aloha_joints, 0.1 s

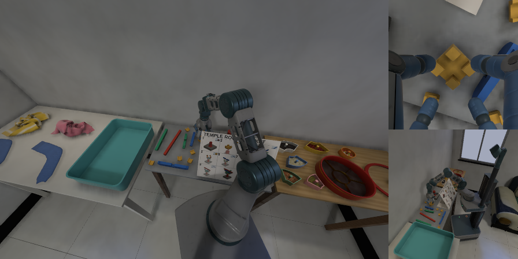R joints 55 -63 44 90 0 46 -36, 592 -80 823, 0 0 -100, 73 69 0, 68, tips 0 -43 158, 43 0 158, 0 44 157, -44 0 157. Torso joints 581. Base. Head -15 48. Camera 16 143 1551, 65 -17 -74, -26 -97 0
[0.963, -1.091, 0.770, 1.562, 0.000, 0.809, -0.630, 0.42, 0.000, -0.043, 0.158, 0.043, 0.000, 0.158, 0.000, 0.044, 0.157, -0.044, 0.000, 0.157, 0.581, 0.000, 0.000, 0.000, -0.263, 0.837]

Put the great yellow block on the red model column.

[0.966, -1.097, 0.777, 1.575, 0.001, 0.789, -0.620, 0.43, 0.000, -0.044, 0.158, 0.044, 0.000, 0.158, 0.000, 0.043, 0.158, -0.043, 0.000, 0.158, 0.581, 0.000, 0.000, 0.000, -0.262, 0.837]
